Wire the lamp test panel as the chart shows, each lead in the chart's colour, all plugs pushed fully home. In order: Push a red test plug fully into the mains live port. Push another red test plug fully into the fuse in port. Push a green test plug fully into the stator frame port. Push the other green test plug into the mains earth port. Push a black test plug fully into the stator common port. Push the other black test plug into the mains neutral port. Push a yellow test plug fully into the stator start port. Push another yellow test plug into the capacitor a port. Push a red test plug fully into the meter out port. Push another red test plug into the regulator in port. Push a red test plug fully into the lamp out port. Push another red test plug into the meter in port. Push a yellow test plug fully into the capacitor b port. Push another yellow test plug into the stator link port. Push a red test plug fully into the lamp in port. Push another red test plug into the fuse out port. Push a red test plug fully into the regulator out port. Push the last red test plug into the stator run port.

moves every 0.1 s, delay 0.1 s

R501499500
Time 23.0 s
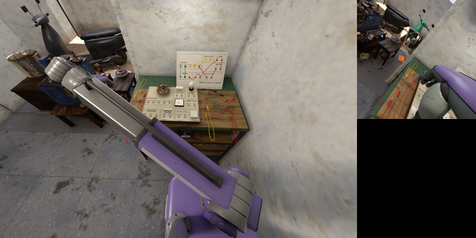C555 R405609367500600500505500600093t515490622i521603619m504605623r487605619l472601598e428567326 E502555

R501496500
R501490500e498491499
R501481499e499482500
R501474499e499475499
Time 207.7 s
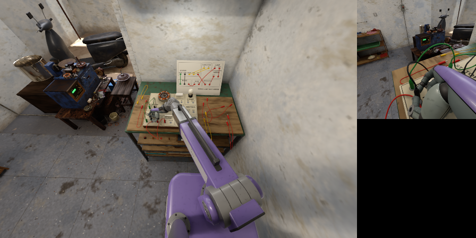C555 R451686378460574446427509567000t518537604i519557604m507532570r492528564l483531556e503644365 E502555

R501501499t500506497i501494497
hold
Ri501493496
hold
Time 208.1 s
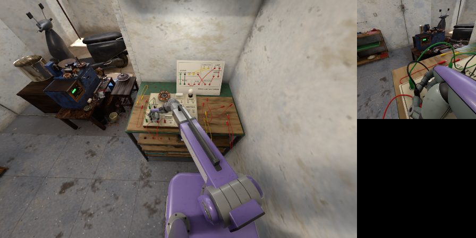C555 R451687378460574446427509567000t518537604i519558604m507532570r492528564l483531556e503644365 E502555

R501500499
hold
Rt501507496
hold
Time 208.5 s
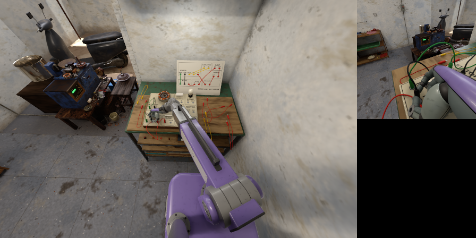C555 R451687377460574446427509567000t517536604i519558604m507532570r492528564l483531556e503644365 E502555

R501500500i502492495
R501501500t501508496
R501502500
Rt500509495i500491495
R501501499t501510494i501490494
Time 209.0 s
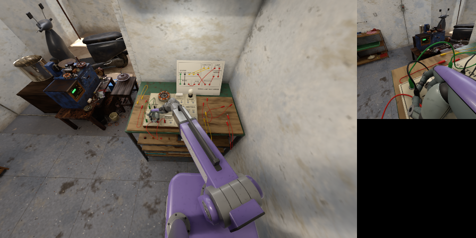C555 R451687378460574446427509567000t518536604i521558604m507532570r492528564l483531556e503645365 E502555

R501501499t501512493i501488493
R501502499t501513492i500487491
Rt501514492i497487491
R500502500t502516491i500485489
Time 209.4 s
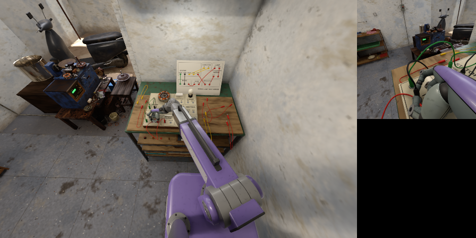C555 R451688378460574446427509567000t518537603i523557604m507532570r492528564l483531556e503645365 E502555

hold
hold
R501502499
hold
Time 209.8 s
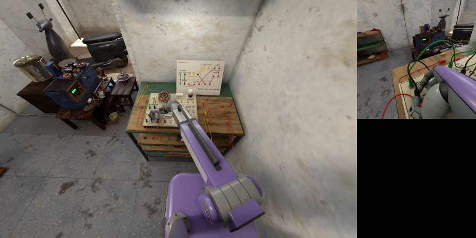C555 R451688378460574446427509567000t518537604i519557603m507532570r492528564l483531556e503645365 E502555

R501502500
hold
R501502500
hold
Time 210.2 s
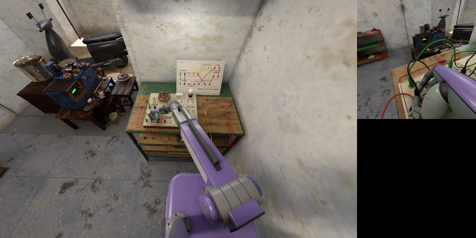C555 R451689378460574446427509567000t518537604i519557603m507532570r492528564l483531556e503646365 E502555

hold
R501502499
hold
hold
